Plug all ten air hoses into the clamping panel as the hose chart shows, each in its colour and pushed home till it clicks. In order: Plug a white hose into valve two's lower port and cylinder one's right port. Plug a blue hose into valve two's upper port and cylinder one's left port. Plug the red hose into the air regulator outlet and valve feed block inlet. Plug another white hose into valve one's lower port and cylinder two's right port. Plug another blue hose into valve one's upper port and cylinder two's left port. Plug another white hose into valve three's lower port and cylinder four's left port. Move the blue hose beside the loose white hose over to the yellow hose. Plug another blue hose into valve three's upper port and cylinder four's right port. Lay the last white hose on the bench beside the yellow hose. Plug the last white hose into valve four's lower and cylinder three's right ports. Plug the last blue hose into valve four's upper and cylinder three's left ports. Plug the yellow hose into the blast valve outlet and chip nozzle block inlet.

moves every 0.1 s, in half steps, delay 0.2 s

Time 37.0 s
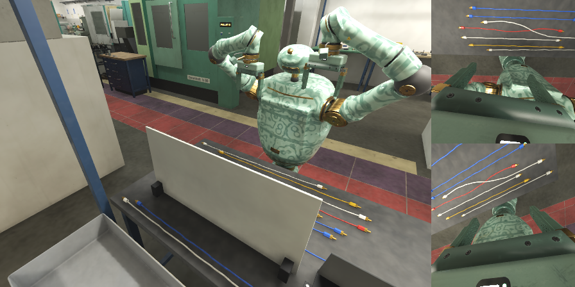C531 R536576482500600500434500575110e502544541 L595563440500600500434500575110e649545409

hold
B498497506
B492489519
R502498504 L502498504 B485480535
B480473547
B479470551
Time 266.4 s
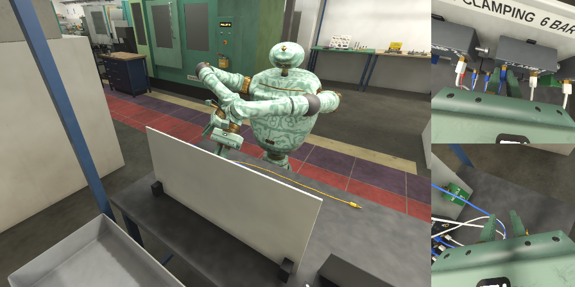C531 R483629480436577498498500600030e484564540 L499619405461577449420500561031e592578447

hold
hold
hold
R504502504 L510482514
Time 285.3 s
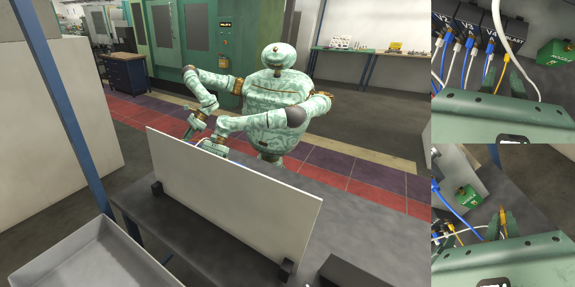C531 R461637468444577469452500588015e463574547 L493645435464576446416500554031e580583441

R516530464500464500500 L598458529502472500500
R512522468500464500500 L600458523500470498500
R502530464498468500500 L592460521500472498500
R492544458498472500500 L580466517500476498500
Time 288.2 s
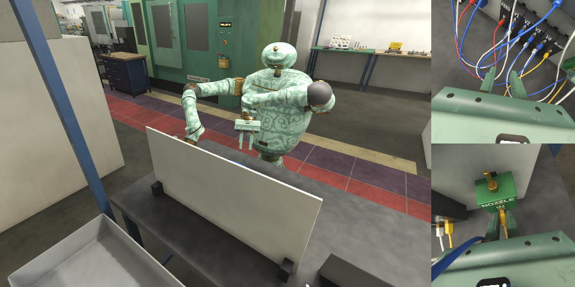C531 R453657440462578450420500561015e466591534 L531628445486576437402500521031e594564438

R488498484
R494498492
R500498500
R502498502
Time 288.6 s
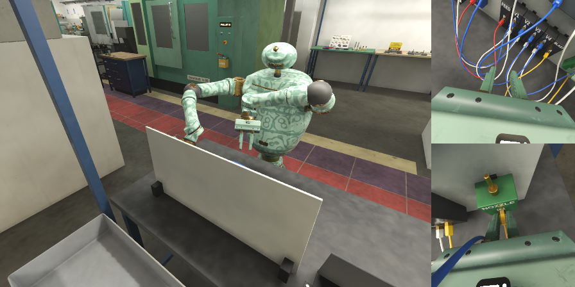C531 R453657439462578450420500560015e466591534 L531628445486576437402500521031e594564438

R502498500
hold
hold
R502498500498500500516
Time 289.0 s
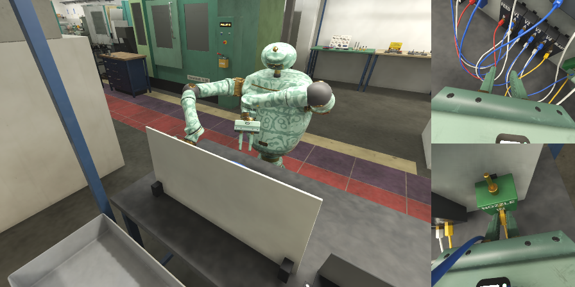C531 R453658439461577449420500560015e466591534 L531629445486576437402500521031e594564438

hold
hold
hold
hold
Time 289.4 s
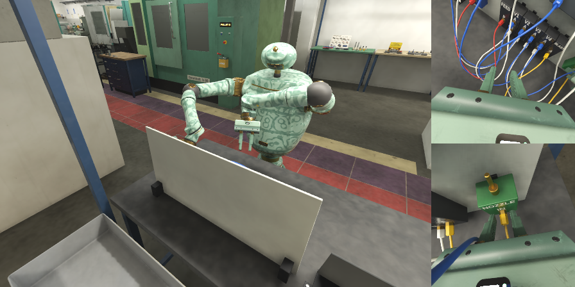C531 R453657439461576448420500560031e466591535 L531629445486576437402500521031e594564438

hold
R508484512 L514486500
R518468526 L530470500500498500504
R530458546500504500500 L546458500500496500500
R541456564502506500500 L556450497500496500504
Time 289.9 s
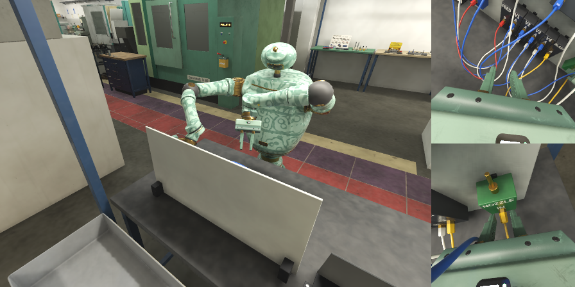C531 R454654442461576448420500560031e465588537 L534626444487576437402500521035e597562437

R543452576502510500500 L564444495502494500500
R541450580502514500505 L566440495502494500503
R537446578500518500500 L566440497500494498500
R533440578500522500504 L568440497500494498503
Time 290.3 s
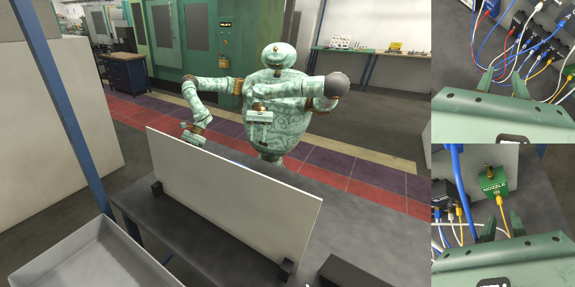C531 R462646455458576451424500565032e462582544 L545616443488577437402499518042e606556436

R529436576502524500500 L566440497500494500500
R529432574502526500505 L568440495500494500503
R527430574502526500500 L568440495500494500500
R525430574502528500505 L566440495500494498503
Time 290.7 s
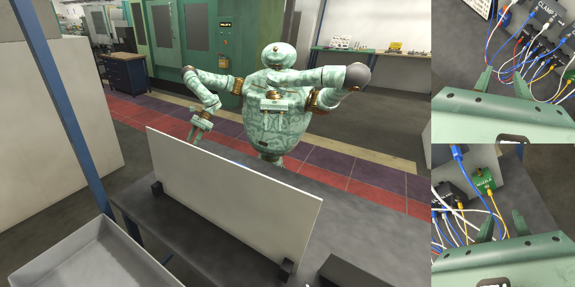C531 R470630473450576459437501578045e463569555 L561601442491577436401499514048e627547438

R525430574502528500500 L564442497500494498500
R523430572502528500503 L564442495500494500503
R521436564502526500500 L558448495
R521444556502522500500 L550456498500496498500
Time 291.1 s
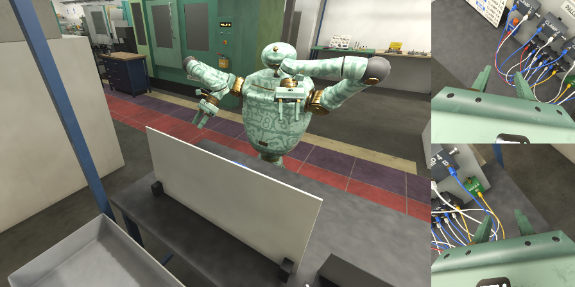C531 R475615488443576469453501588053e466558562 L575588441493577436401499510054e644544442

R514458544502516500500 L538464498500496498500e536500514
R508470530502512500500 L528472498e524506506
R504482516 L516486498500498500500e512504502
R504494506500504500503 Le502500500
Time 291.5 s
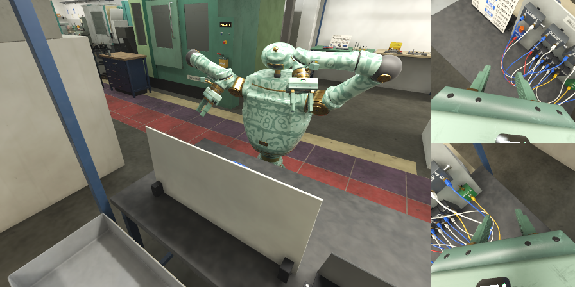C531 R479606498440576477465500594053e470552567 L584580440495577436400500508054e653544445

R502498502500502500500
R500500500
hold
hold
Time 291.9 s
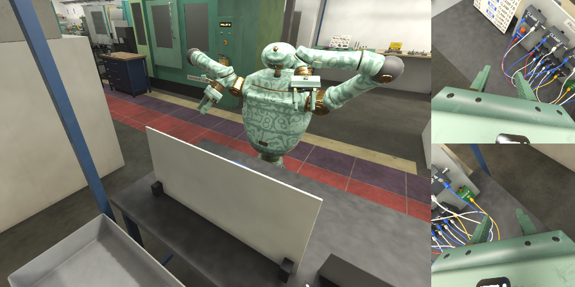C531 R479605498439577478466500594056e470551567 L585580440495577436400500508054e653544445

hold
hold
hold
hold
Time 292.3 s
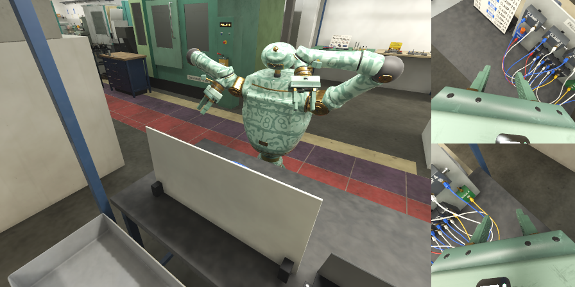C531 R479605498439577478466500594056e470551567 L585580440495577436400500508054e653544445

hold
hold
hold
hold
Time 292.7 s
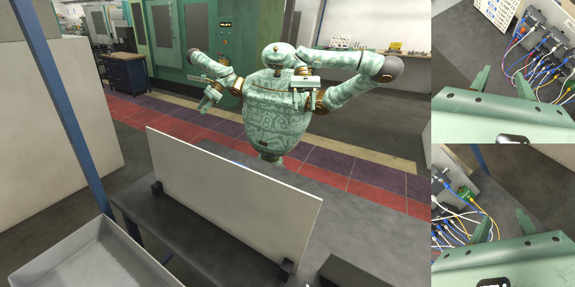C531 R479605498439577478466500594056e470551567 L585580440495577436400500508054e653544445

done
